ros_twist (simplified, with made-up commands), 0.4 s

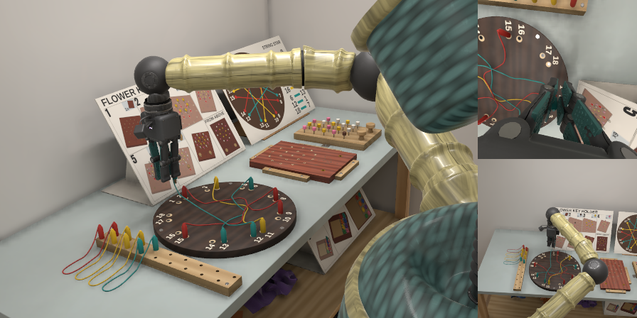R 826 -381 111, -1 0 -100, 98 -18 -1, 11. Camera -7 452 618, 55 -74 -39, -82 -57 -6

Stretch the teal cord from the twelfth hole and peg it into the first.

twist: {linear: {x: 0.000, y: 0.001, z: -0.021}, angular: {x: 0.00, y: 0.00, z: 0.00}}
gripper: {position: 0.000}
